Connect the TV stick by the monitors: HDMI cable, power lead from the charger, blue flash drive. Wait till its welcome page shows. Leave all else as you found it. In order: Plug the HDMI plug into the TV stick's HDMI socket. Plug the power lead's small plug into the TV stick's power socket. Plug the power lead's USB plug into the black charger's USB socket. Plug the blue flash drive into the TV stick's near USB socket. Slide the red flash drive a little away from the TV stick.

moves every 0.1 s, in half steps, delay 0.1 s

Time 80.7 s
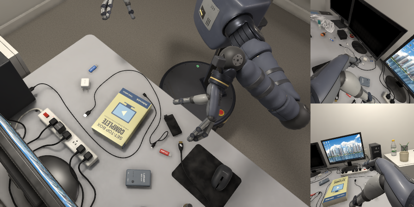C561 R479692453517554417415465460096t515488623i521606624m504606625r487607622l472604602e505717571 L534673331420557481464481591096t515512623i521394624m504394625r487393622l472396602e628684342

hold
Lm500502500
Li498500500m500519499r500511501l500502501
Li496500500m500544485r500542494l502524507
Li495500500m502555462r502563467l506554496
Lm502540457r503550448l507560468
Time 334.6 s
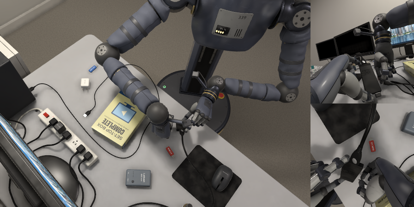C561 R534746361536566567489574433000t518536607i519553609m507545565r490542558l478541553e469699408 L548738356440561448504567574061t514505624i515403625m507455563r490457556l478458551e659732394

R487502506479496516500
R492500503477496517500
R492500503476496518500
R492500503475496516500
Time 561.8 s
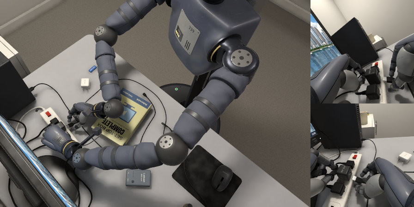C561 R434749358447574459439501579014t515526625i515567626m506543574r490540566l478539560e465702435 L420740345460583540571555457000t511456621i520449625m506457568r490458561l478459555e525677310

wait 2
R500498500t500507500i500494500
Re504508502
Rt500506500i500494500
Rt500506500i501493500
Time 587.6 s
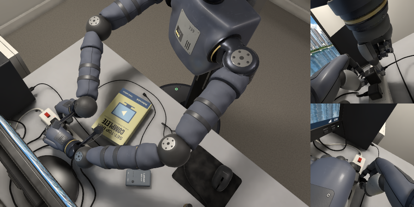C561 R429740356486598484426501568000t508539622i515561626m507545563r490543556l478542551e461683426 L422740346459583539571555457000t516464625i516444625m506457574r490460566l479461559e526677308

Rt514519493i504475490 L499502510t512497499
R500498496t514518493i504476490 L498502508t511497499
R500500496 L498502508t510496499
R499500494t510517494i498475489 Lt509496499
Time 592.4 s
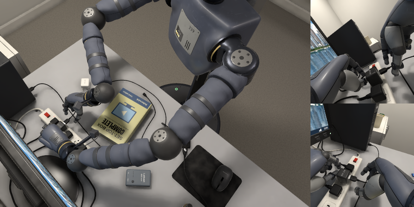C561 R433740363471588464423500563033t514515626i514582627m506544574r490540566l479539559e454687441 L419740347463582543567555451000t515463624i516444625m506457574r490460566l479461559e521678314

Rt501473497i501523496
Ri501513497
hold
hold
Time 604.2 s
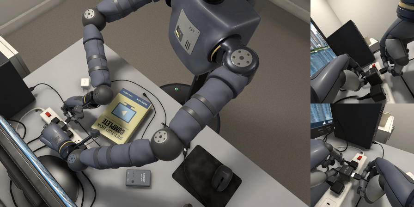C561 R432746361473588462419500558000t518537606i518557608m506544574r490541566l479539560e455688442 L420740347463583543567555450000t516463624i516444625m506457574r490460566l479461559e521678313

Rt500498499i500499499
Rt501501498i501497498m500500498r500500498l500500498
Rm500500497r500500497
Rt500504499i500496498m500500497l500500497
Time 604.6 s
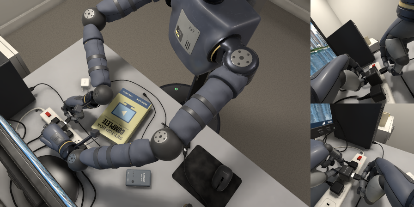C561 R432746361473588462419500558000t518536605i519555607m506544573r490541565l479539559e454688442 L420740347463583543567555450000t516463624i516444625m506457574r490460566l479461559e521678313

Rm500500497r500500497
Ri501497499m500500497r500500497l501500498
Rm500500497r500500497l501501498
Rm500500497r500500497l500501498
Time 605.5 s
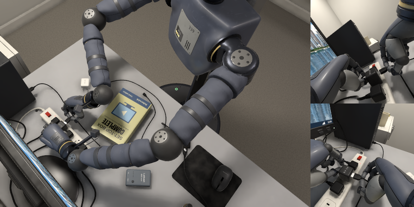C561 R432746361473588462419500558000t518538606i519554607m506544565r491541558l479540553e454688442 L420740347463583543567555450000t516463624i516444625m506457574r490460566l479461559e521678313

R498498497t500505498
R497496495500502500500r500501499l500501499 L501500502
Rt501506498i501494497r500501499 L502500503
R499496494t501507497i501492496
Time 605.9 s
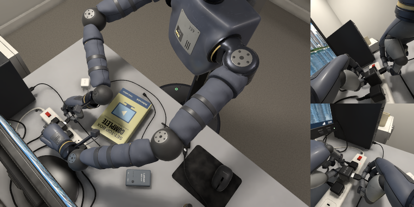C561 R432745361473589462419500559000t517538605i519554608m506545563r490542556l478542551e455688442 L420740348463583543567555450000t514463624i516443626m506457574r490460566l479461559e521678313

R499496494t502508496i502491495 L502500503
R497496492498500501500t502509495i502490494 L505502504
R497496492498502501500t502511495i502489494
Rt501511494i500490494 Li500501500
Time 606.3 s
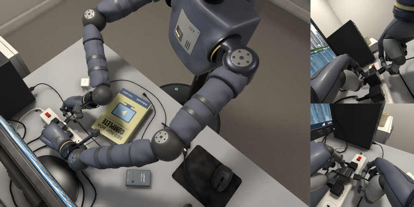C561 R431745361472588462420500560000t518539605i521552606m506545563r490543556l478542551e455688441 L420740347463583542567555451000t513463624i516443626m506457574r490460566l479461559e522678312

Rt501510495 Lt503500500
hold
Lt504500500
Li500502499
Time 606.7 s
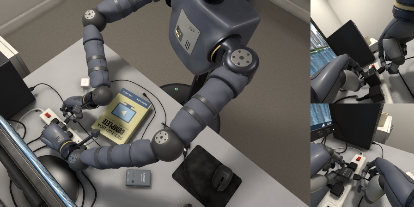C561 R431745361472588462420500560000t518540605i521552606m506545563r490543556l478542551e455688441 L420740347463583542567555451000t513463624i516442626m506457574r490460566l479461559e522678312

hold
Lt505500500
Li500502499
Lt505500501
R497498492 L504502510i500503500
Lt505500501
R498498489500498500500 L505502511t506499500
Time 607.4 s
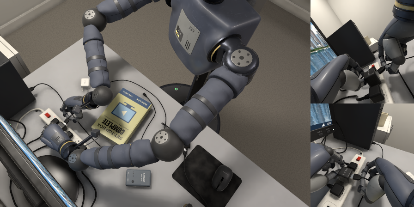C561 R431745361472588462420500560000t518540605i521552606m506545563r490543556l478542551e455688441 L420740347463583542567555451000t514463625i516443626m506457574r490460566l479461559e522678312

hold
R499498487 L507504512
R499500487 Li501503499
R499500487 L507504515t507499500i501503498
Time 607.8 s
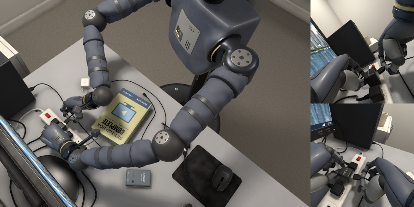C561 R432745360472588463420500560000t518540605i521552606m506545563r490543556l478542551e455689440 L420740347463583542567555451000t513463625i516443626m506457574r490460566l479461559e522678312

hold
R499498487
Lt508498500
Li501504499
R497498488 Lt509498499
hold
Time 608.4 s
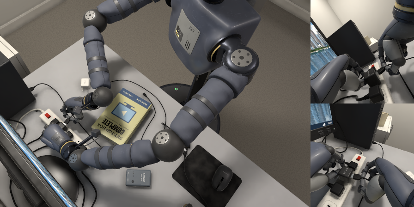C561 R432745360472588462420500560000t517540605i521552605m506545563r490543556l478542551e455689440 L420740347463583542567555451000t514463624i516443625m506457574r490460566l479461559e522678312

R497498488 L506504517
R499498487500500500500 Lt510498500
R498498485500502500500 L504504518
R499500484
R499500484500500500500
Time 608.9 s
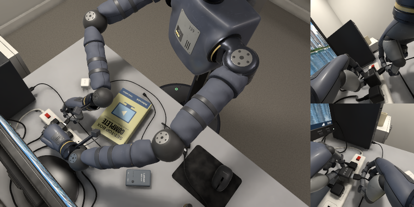C561 R432745360471588463421500562000t517540605i521552605m506545563r490543556l478542551e456689440 L420740347463583542567555451000t513464624i516444625m506457574r490460566l479461559e522678312

R499500484500502500500 L506504517t511496500
Li500503500
hold
Lt512496499
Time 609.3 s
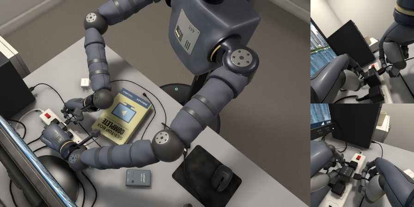C561 R432746359470588464422500563000t517541604i521551605m506545563r490543556l478542551e457689438 L420740347463583542567555451000t513463625i516443626m506457574r490460566l479461559e522678312

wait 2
R498496489 Lt513496499
R499498491i500492497 L504504514
R500498493 L502502511
R500498496 L501502509i501504498
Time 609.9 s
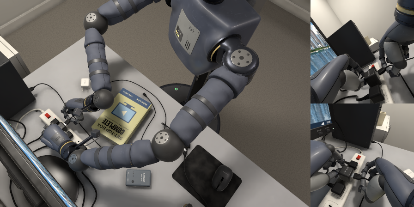C561 R432746360470588463422500563000t517541604i521551605m506545563r490543556l478542551e457690439 L420740347463583542567555450000t515463625i516444626m506457574r490460566l479461559e522678312

R501500497 L500502507
R502500499t502508496 L499500506i500501499
Rt502505497i500495497m500500501r500500501l500500501 L499500506i500497501
Rt501498500i498502500m500499505r500498503l501499504 L501504506t507496498i499496501
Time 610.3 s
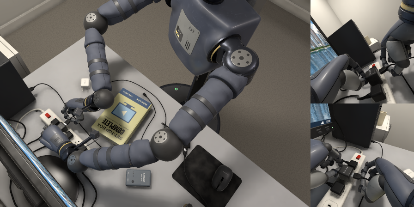C561 R432746360470588463422500563000t517541604i521550606m506545563r490543556l478542551e456690439 L420740346463583543567555450000t519463625i517447624m506457574r490460566l479461559e521678313

R501496497t501490502i497511502m500498508r500498506l501498506 L503504508t505496498
Rt501488503i496514502m500500506r500499508l501498506 Lt504498499
Rt500489503i497514502m500500508r500499506 Lt502499500
Rt500495501i498507501r500500504l500499503 Lt501500500
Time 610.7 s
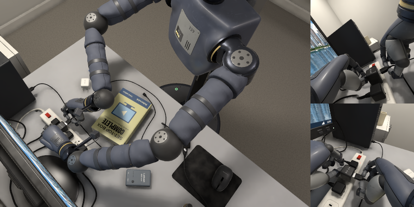C561 R432746359470588463422500562009t518530607i518564608m506544572r490540564l479540558e456690439 L420740346463583543567555450000t521460623i516444625m506457574r490460566l479461559e521678313

Rt500499499i499501500m500500503 Lt500500501
Rr500500501 Lt499501501
R500500500500502500500m500500499 Lt498501501
R502498499500510500500e504494488 Lt497502500
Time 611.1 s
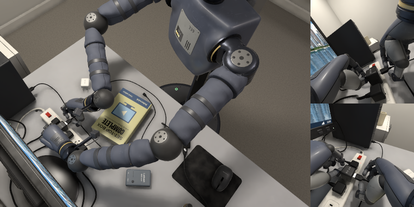C561 R432746359470588464422500563011t518529606i517565608m506543575r490540566l478539560e457690439 L420741347463583543567555450000t519461624i516444625m506457574r490460566l479461559e521679313

R501496497500518500500 Lt497502500
R501494494500520500500 Lt497501500
R502496496500518500500
R502498499500512500500
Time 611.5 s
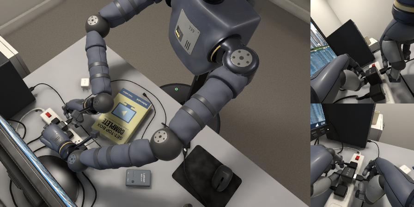C561 R432745359466588468431500573011t518529606i518565608m507543574r490540566l478539560e459690434 L420741347463583543567555450000t516462624i516444625m506457574r490460566l479461559e521679313

R500500500
hold
Rt500504500i501495500
hold
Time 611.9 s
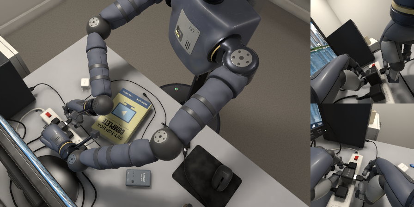C561 R432745359465588469433500574010t518529606i518565608m507543574r490540566l478539560e460690433 L420741347463583543567555450000t516462624i516444625m506457574r490460566l479461559e521679313

Rt500504500i501495500
Ri500495500 L500500500
Rt500502500i499500500
Rt500498500i500499500
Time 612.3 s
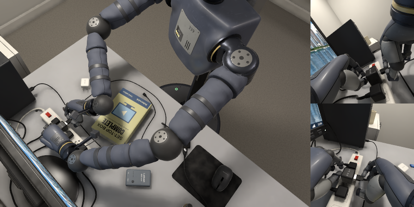C561 R432745359465588469433500574003t518533607i518560608m507543574r490540566l478539560e460690433 L420741347463583543567555450000t516462624i516444625m506457574r490460566l479461559e521679313

Rt500502498i501496497m500500498r500500499l500500499
Rt501506496i502491495m500500497r500500497l501500497
Rt501509495i502490494m500500497
Ri501492496m500500497r500500497l501501497
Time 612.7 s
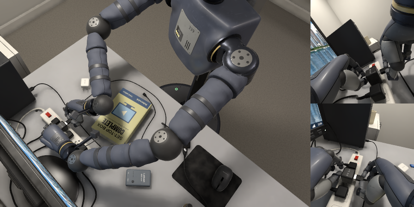C561 R432745359465588469433500574002t518533605i519558607m507543572r490540564l479539558e460690433 L420741347463583543567555450000t516462624i516444625m506457574r490460566l479461559e521679313

Rt501510496i502490496m500500497r500500497l501501497
Rm500500497r500500497
Rm500500497r500500497l500500498
Rt501511494i501490495m500500497r500500497l500500498
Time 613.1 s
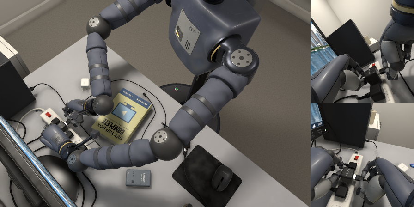C561 R432745359465588469433500574001t518534606i520557607m507543568r490540561l479540554e460690433 L420741347463583543567555450000t516462624i516444625m506457574r490460566l479461559e521679313

hold
Rt501512494i500489494m500500497r500501498l500501498
R499498498 L501500502
Rm500501498 L503500505
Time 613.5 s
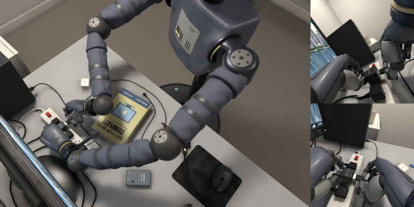C561 R432745359465588469433500574000t518534606i519556607m507543565r490540558l479540552e460690433 L420741347463583543567555450000t515462624i516444625m506457574r490460566l479461559e521679313

R498498497i502490495r499501499l500501499 L505500504
R498498497 L506500506
R498498497t502511494i502491495m500501499r500501499 L506502506t501501500
R497498495t502510494r500501499 L504502507t502501500
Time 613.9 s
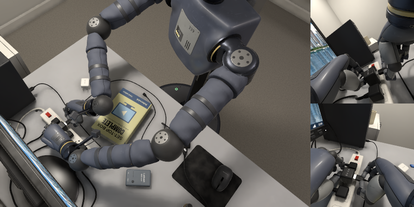C561 R432745359465588469433500574001t517535606i519556607m507545563r490542557l478542551e460690432 L421741347463583543567555451000t513462624i516443625m506457574r490460566l479461559e522678313

Rt502510495r500502499 L505502508t503501500
R496496493 L508502509
Lt504501501i500501501
L505504508t505502501
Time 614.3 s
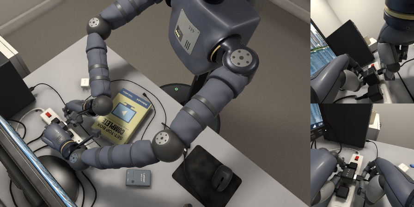C561 R432745358465588469433500574001t516535606i519557607m507545563r490543556l478542551e460690432 L421741348463583542567555451000t512462624i516442626m506457574r490460566l479461559e522678312

Rt503511494i501489494
R497498495 Lt506502500
Rt504514492i503487493 Lt507501501i501502499
Rt505518489i504483490 L506504510
R496498493t505519488i504482489 L507504512i500502499
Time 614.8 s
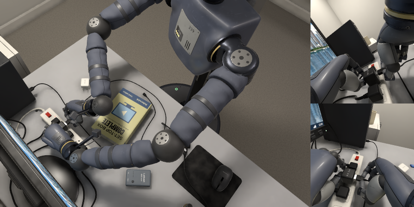C561 R432745358465588469433500574001t516535606i519557607m507545563r490543556l478542551e460690432 L421741348463583543567555451000t513463624i516443626m506457574r490460566l479461559e522678312

R493496493t505520488 L509506514t507501501i500502499
R493496493 L510506515t508502500
R492496491 L511506517t509502500
L512506519i501504498
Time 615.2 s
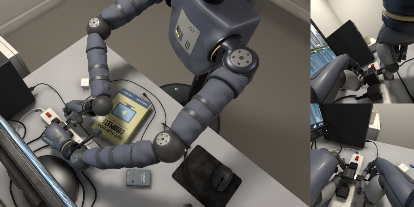C561 R432745358465588469433500574000t516536605i519557607m507545563r490543556l478542551e460690432 L421741348463583542567555451000t513462624i516442626m506457574r490460566l479461559e523678312

R493496488t504519488i504481488 L512506519t510502501
L513508520
Lt511502501
Li501505499
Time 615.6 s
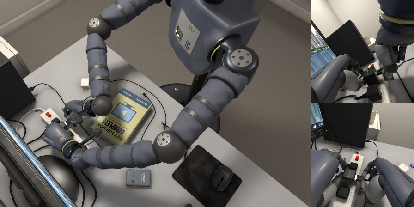C561 R432745358465588469433500574000t514536605i519557607m507545563r490543556l478542551e460690432 L421741348462583542567555451000t512462624i516442625m506457574r490460566l479461559e523678311

Lt512503501
hold
Rt506520488i505479487 Lt513503501i501506499
R494494487t506521487i505478486
R493494485t506522486i505478485 L513508520t514503501
L514508522i501506498
R493494485 Lt515502501i501506498
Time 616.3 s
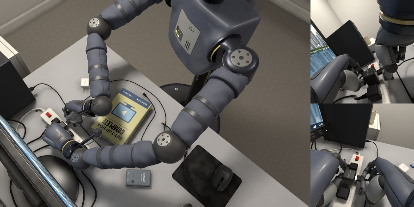C561 R431745358465588469433500575000t513537605i519557607m507545563r490543556l478542551e460690432 L422741348462583542567555451000t513463624i516443626m506457574r490460566l479461559e524678311

R492494484 L513510525i501506498
R492494484 L514510526t516502500i501506498
R492494484
R491494482 L514510529t516501500
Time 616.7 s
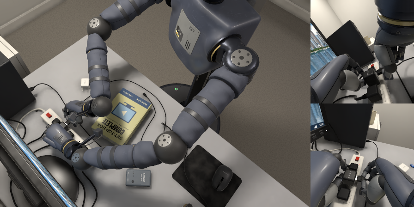C561 R432745358465588469433500575000t512537604i519557607m507545563r490543556l478542551e460689431 L422740347462583541567555451000t513464624i516443626m506457574r490460566l479461559e524678311

Lt517501500
hold
Lt518500500
hold
Lt519499500
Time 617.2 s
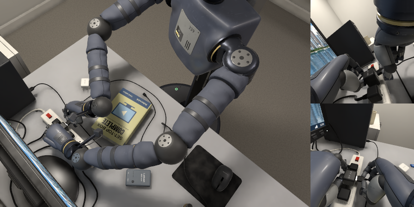C561 R432745357465588469433500575000t512537604i519557607m507545563r490543556l478542551e461689431 L422740347462583541567555451000t513464624i516444625m506457574r490460566l479461559e524678310

R490494485500500500500
R492494484500502500500 L511512533t519499500
R492494484498504501500 Lt520499500
R492494484498504501500 L511512536t520498500
R492496484500504500500 Lt520498499
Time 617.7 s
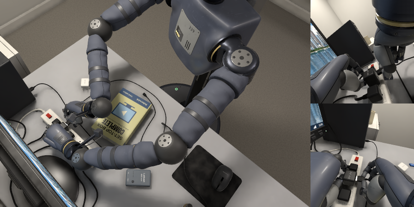C561 R432745357464588470436500577000t512537604i519557607m507545563r490543556l478542551e462690430 L422740347462583541567555451000t513464625i516444625m506457574r490460566l479461559e524678310

R493496481500504500500 L509512537i501506499
R495494484500506500500 Lt520497499
R493494485498504501500 L509514537t520497499
L509514537i501505498
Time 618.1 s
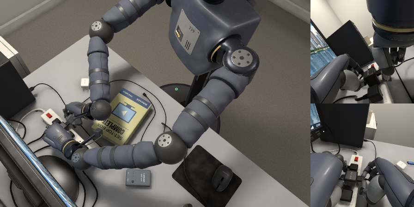C561 R431745357463589472440500580000t512538604i519557607m507545563r490543556l478542551e463690428 L422740347462583541567555451000t514464625i516444626m506457574r490460566l479461559e524678311

Lt521496498
hold
Lt521496498
Rt508518489i505479487 L508512535t521496498
R495494489t508515491i504481489 L506510529t521495498
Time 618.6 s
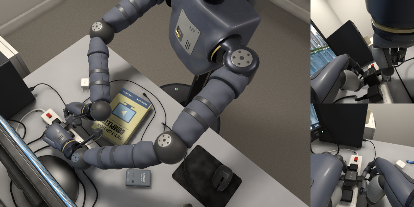C561 R431745357462588472441500580000t512538604i518557607m507545563r490543556l478542551e463690428 L422741347462583541567555451000t514464625i516444625m506457574r490460566l479461559e524678311

R496496490500496500500t507513493i503483491 L505510523i501504499
R497496492500494500500t507512494i503485492 L503508519
R500498496500494500500t504508496i502489495 L501506516t519495498
R501498497500494500500t501503499i500496499 L500504512t517495498i500500499
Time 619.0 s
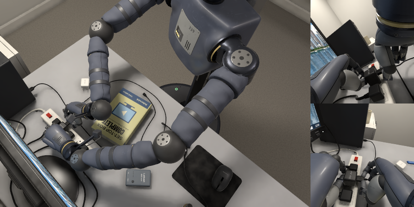C561 R432745357463588471439500579000t513537605i519557608m507545563r490543556l478542551e462690429 L421741347463583542567555450000t519463625i517448625m506457574r490460566l479461559e523678312

R502498499t499500500i500501500 L498502508i499497501
R502500499500496500500t499498499i500501499 L499500506i499496501
R500500500t500497500i500502499 L498498504i499497501
Rt501496500i500503499m500500501 L498498501t508497498
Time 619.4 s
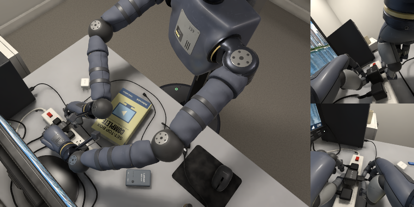C561 R432745357463588470437500577004t512534605i518561608m507545563r490543556l478542551e462690430 L420741346463583543567555450000t527462624i516445625m506457574r490460566l479461559e522679313

R500500500t502489501i499510499m500499505r500499502l500499501 L498498501t505497498i500499500
Rt504488502i499510500m500499506r500498506l501498505 Lt502498499
Rt503494501i499505500m500500506r500498504l500498504 Lt499499500
Rt503499500m500500506r500498506 Lt497500500
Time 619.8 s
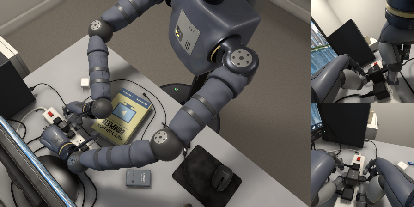C561 R432745357463588470437500577020t515523607i517571607m507544569r490541560l479540555e462690430 L420741346463583543567555450000t529461624i516444625m506457574r490460566l479461559e521679313

Rm500499505r500499505l501499503 Lt496500500
R502494503t501501500l501499503 L499498498t495501500
R509472514504496495500e482480513 L493496493t490501501
R514450526509492492500m500500501r500500501l500500502 L491488486t490502501
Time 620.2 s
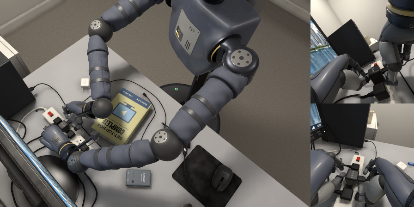C561 R433742358465589471436500577018t517524606i517570607m507543573r490540565l479538558e460689431 L419740345463583543567555451000t522462624i516444625m506457574r490460566l479461559e521679314

R518446540513486487500t500503499i500497499m499500500l500501501 L500466488e505470490
R522458554520484483500t500501500i500500501m500500501l500501502 L518446487e520454468
R521478572523488481500t500504499i500496499m500500499r500500499l500501500 L547446473e548450449
R522496583522492482500t500499500i500500501m500500501r500500501l500500501e472490557 L573458459e570456439
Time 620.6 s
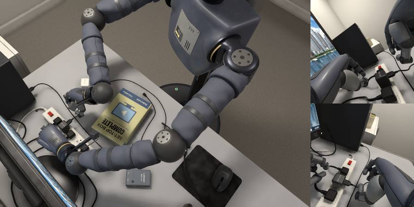C561 R438734370478596480428498570015t517526606i517568607m506543574r490540566l479539559e454683440 L424731342463583543567555450000t515463625i516444625m506457574r490460566l479461559e526671307

R521510590522494482500t501503499i501496498m500500499r500500499l500500499e472476560 L585472451e580464440
R519516594522496482500t500499501i500501501m500500501r500500501l500499500e471458556 L588480456
R517516595522496482500e474446549 L591484464500498496500
R520518596523496483500e478440547 L594490477499496491500
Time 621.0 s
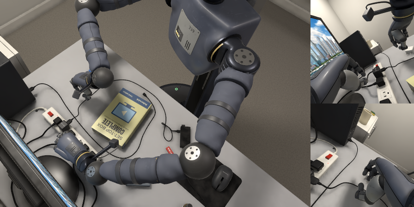C561 R442736388490599493425497566013t517527606i518567607m506543574r490540566l478539559e449678450 L440726333463583542567555451000t515463625i516444625m506457574r490460566l479461559e540665298

R520516596523498483500l501500500e483438541 L596496499498494485500
R520516596523498483500e487436536 L595502516496492479500
R519514594520496483500e491440534 L595504523497490476500
R518514593521496484500e494466539 L598506524496490474500e567458491
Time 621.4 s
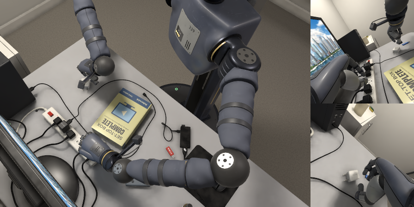C561 R448740413503599510423496563015t517526606i517568608m506543575r490540566l479539559e444662461 L464726334473588538578543455000t515463625i516444625m506457574r490460566l479461559e561654290

R516514582519498486500e497490540 L598504524496490474500e565464495
R514514567516498488500 L592504523497490476500e558464499
R510512546512498493500 L576502519497492481500e546470502
R506510529508500495500 L563504515499496484500e545486500
